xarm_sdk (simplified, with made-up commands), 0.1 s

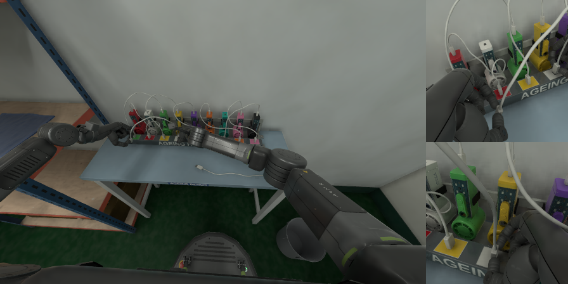R 573 206 46, 9 58 -81, 99 -1 11, 7, tips 19 31 106, 19 61 109, 6 45 63, -10 43 55, -22 42 51. L 477 381 116, 8 -42 -90, -100 0 -9, 1, tips 17 -35 106, 19 -57 108, 6 -45 62, -10 -43 56, -22 -42 51. Base. Camera 91 8 580, 65 3 -76, 5 -100 0
right.set_servo_cartesian([573.2, 205.8, 45.7, 172.3, -35.2, 94.2])
right.set_gripper_position(64)
right.move_thumb(18.7, 30.7, 106.3)
right.move_index(18.5, 61.1, 108.6)
right.move_middle(6.5, 44.8, 62.8)
right.move_ring(-10.3, 43.2, 55.3)
right.move_little(-22.0, 41.8, 50.6)
left.set_servo_cartesian([476.9, 380.9, 116.5, -174.4, -24.9, -92.3])
left.set_gripper_position(11)
left.move_thumb(17.2, -35.0, 106.1)
left.move_index(18.8, -57.1, 108.1)
left.move_middle(6.3, -45.3, 62.5)
left.move_ring(-10.5, -42.8, 56.0)
left.move_little(-21.9, -41.6, 50.9)
base.move(0.0, 0.0, 0.0)

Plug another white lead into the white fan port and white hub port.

right.set_servo_cartesian([573.3, 207.6, 52.5, 174.2, -32.9, 93.1])
right.set_gripper_position(95)
right.move_thumb(18.6, 29.4, 106.4)
right.move_index(17.5, 64.2, 108.6)
right.move_middle(6.5, 44.3, 64.3)
right.move_ring(-10.3, 42.4, 56.1)
right.move_little(-21.3, 41.0, 51.2)
left.set_servo_cartesian([477.1, 380.7, 116.4, -174.4, -24.9, -92.3])
left.set_gripper_position(0)
left.move_thumb(17.3, -42.8, 102.3)
left.move_index(20.5, -47.8, 102.4)
left.move_middle(6.3, -45.4, 62.5)
left.move_ring(-10.7, -43.1, 55.9)
left.move_little(-21.4, -41.4, 51.2)
base.move(0.0, 0.1, 0.0)
